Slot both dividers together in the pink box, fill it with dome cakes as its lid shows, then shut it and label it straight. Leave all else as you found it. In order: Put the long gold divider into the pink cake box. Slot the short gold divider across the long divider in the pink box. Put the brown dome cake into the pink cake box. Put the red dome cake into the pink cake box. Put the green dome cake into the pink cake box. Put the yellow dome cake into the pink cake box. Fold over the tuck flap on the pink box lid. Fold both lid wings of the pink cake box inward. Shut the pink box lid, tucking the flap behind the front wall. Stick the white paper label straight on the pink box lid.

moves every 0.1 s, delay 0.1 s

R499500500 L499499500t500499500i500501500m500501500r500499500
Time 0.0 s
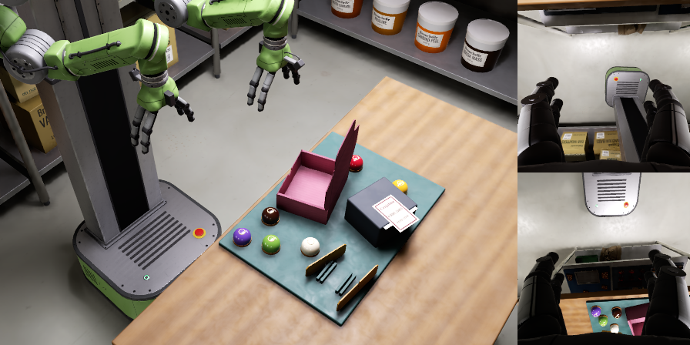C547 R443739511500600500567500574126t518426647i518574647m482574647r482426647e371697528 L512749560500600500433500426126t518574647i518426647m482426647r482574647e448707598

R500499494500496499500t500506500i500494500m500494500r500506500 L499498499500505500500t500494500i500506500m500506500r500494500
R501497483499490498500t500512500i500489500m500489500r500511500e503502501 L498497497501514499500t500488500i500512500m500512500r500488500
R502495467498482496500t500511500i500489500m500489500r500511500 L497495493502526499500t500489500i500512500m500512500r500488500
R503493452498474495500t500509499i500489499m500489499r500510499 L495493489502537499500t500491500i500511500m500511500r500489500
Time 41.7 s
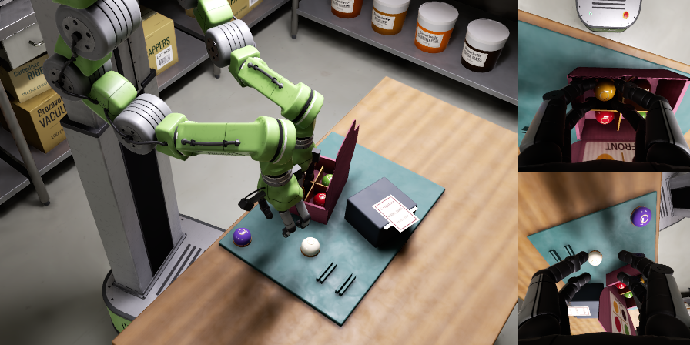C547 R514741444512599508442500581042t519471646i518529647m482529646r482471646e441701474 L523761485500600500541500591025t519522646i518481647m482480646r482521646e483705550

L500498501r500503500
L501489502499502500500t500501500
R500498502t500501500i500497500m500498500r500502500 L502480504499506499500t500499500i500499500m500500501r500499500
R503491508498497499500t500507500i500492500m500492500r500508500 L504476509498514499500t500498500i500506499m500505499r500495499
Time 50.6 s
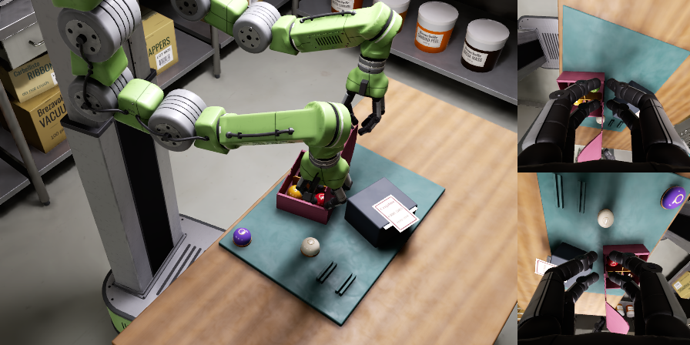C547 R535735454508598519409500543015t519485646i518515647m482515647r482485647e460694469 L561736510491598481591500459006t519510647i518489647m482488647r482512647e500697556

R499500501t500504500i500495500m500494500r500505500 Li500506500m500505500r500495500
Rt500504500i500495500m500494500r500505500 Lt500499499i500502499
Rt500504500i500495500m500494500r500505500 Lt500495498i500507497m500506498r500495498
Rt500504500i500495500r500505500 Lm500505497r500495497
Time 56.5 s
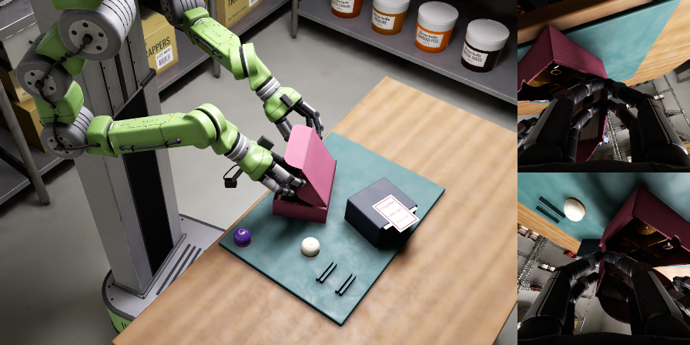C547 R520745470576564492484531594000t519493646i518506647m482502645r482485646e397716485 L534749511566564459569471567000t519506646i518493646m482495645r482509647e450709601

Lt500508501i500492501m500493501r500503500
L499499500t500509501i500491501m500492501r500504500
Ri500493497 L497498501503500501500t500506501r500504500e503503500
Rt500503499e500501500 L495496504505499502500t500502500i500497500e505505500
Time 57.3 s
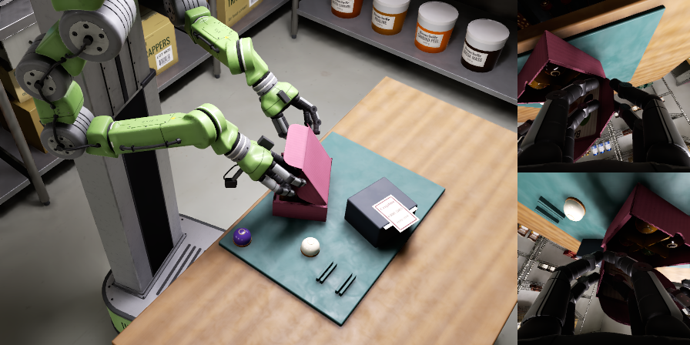C547 R520744470576564492484531594000t519493647i518506647m482503645r482486646e397716485 L531747514564569466569468565014t519515647i518485647m482487647r482515647e453710602

L496496503504499501500t500495500i500506500m500505500r500494500
L499499501t500495500i500506500m500505500r500494500
R500500499t500503499 Lt500495500i500506500m500505500r500498499
Lt500495500m500501500
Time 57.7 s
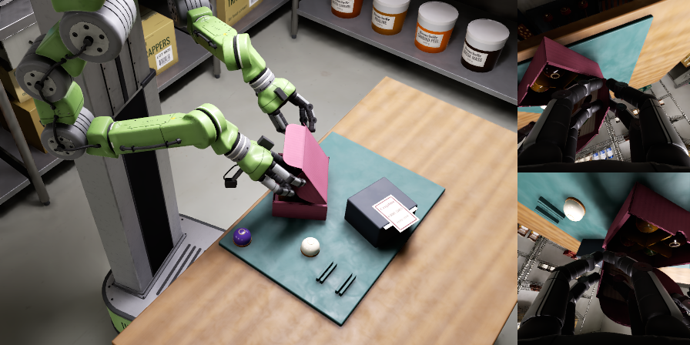C547 R520745470576564492484531594000t519493646i518505647m482503645r482487646e397716485 L529745516564571471569465564002t519509647i518491647m482492647r482509648e455711602

L500500500t500498498i500505497m500506497r500493497
Lt500494496i500511494m500512494r500485494
Ri500495498 Lt500498498i500505497m500506497r500492497
Lt500498499
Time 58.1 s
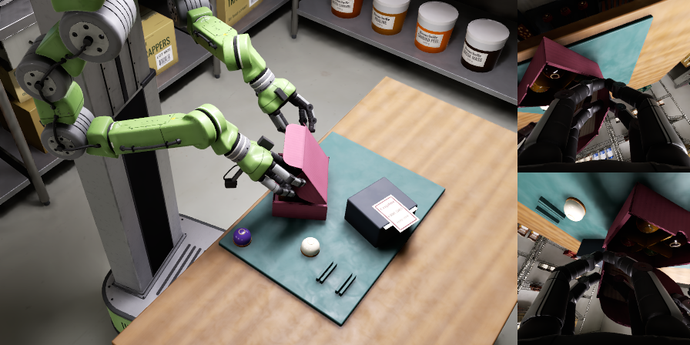C547 R520745470576564492484531594000t519493646i518505647m482503645r482487646e397716485 L529745516564571471569465564000t519507646i518495646m482493647r482508647e454711602

Rt500502499 L501500500
hold
hold
hold
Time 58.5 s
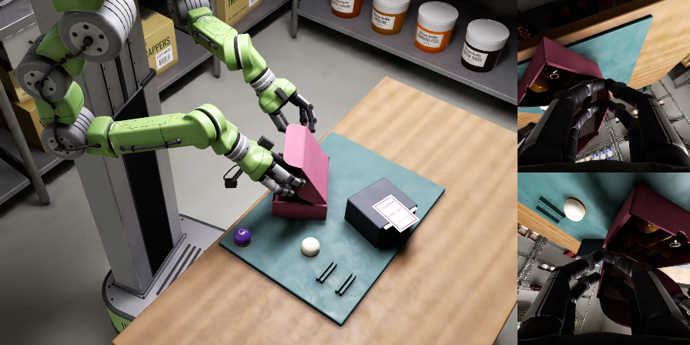C547 R520745470576564492484531594000t519492646i518505647m482503645r482487646e397716485 L530745516564571471569465564000t519507646i518494646m482493647r482507647e454711602

R500499498500501500500 L502500500501502500500
R501497497500502501500 L504499500501504499500
R502497498500504501500i500496498 L508499500502506499500t500498499i500503498
R503498500501504501500 L513500499503507499500
R503499501501504501500 L517500498503508499500
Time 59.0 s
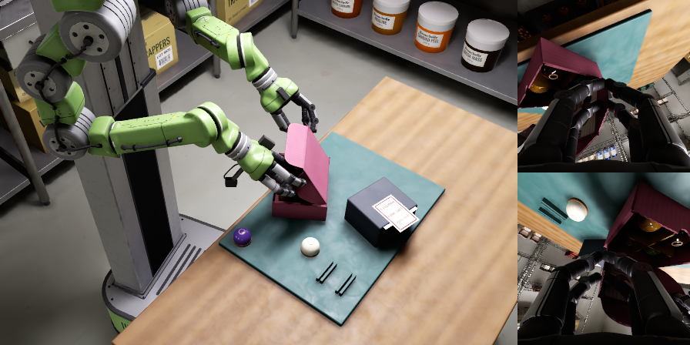C547 R521744469575565490486531594000t519492646i518505646m482505646r482488646e398716485 L531745516563571468572463559000t519507646i518494646m482493647r482507647e453711600

R504499501501504502500 L519500497503508499500i500503499
R505499502501504502500 L520500497503508499500
R505499502501504502500 L522500497503508499500
R506499503500505503500 L521499496502508501500i500504499
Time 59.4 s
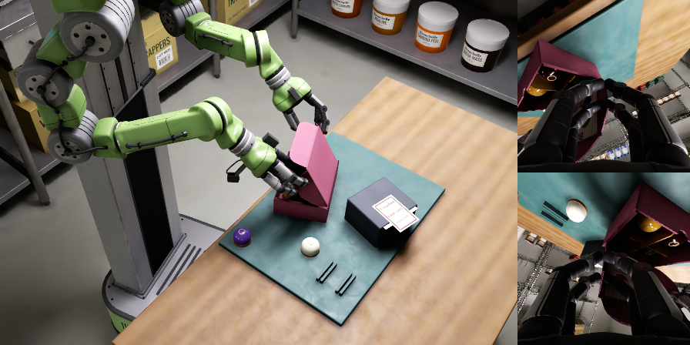C547 R522743470573566486491530595000t519492646i518505646m482504645r482488646e401717483 L538745514560572465577460549000t519507646i518494646m482493646r482507647e451713593

R507497502501506505500 L520498495502508504500
R509495501502506507500e513501498 L518496495502506507500e520511473
R510493500504505510500e532498500 L515494495503503510500i500504498e527509473
R511492498505503513500t500502499e541501502 L511494494504499513500
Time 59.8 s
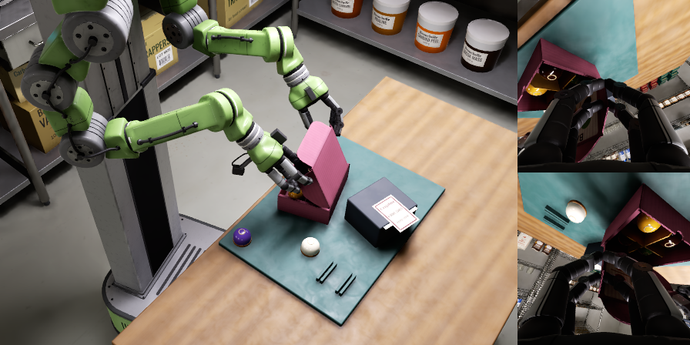C547 R525742470568571482497528596000t519492646i518505646m482504645r482488646e408718481 L546744512552576461584463539000t519507646i518494646m482493646r482508647e455716583

R512491497506501513500 L507494494504495514500
R510493497505500512500 L503495494502491513500
R508493498504499510500 L499496494500488511500
R504494499503499507500 L494497493498486508500
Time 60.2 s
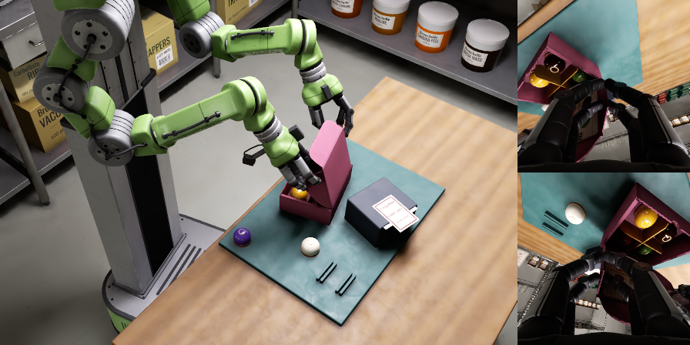C547 R529740469554583486496520598000t519492646i518505646m482503645r482487646e423717481 L549742510540585467587476543000t519507646i518494646m482493646r482508647e466715574

R502496500502500503500 L491499493498486505500
R500498500501500501500 L490500493498490503500
L491500492498494502500
R498500501 L493501492498496500500
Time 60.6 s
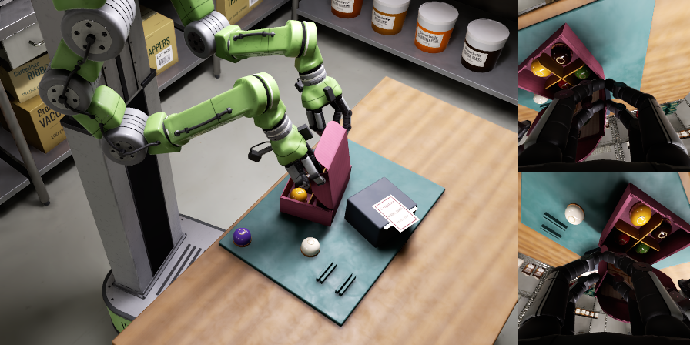C547 R530738469549586489494516599000t519492646i518505646m482503645r482486646e430716481 L547741508538588472579485559000t519507646i518494646m482494646r482508647e468713572

R498500501499500498500 L495501493498498499500
R498500501 L496501496499499499500
hold
hold
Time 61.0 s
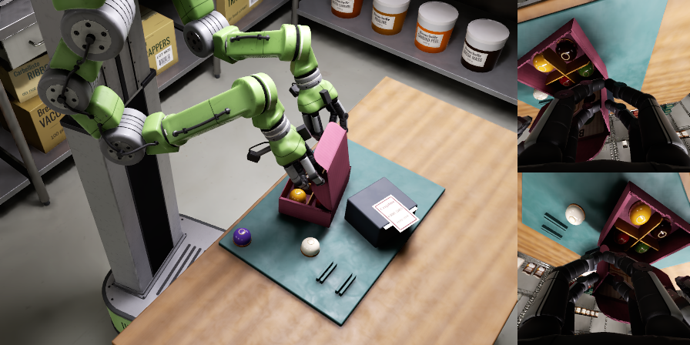C547 R530739469550586488495517598000t519492646i518505646m482503645r482485647e428717481 L545742505539587471577486563000t519507646i518494646m482494646r482509647e468714573

hold
R499499498500497500500 L498500499500499499500i500503498
R498499496499496499500 L496501498500497499500
R495501497498497496500 L494503498499498496500
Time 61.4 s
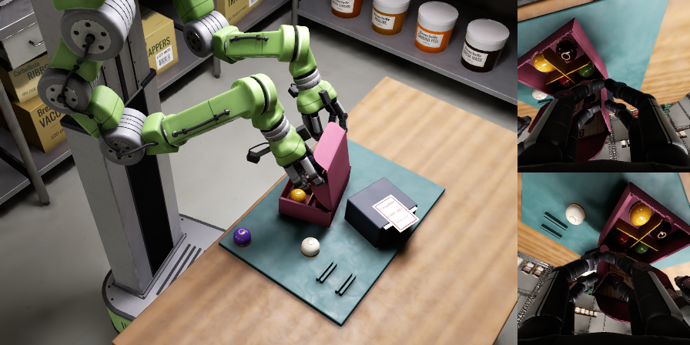C547 R530739468550586489493517598000t519492646i518505646m482503645r482485647e428716481 L545742505540587472575486564000t519507646i518494646m482494646r482509647e468714573

R492504501497499493500 L492505499497500493500i500503499
R489507505495501489500 L490508501495501489500
R487509506493501485500 L489511503494501485500
R486511507493501483500t500502499 L489513505493502483500
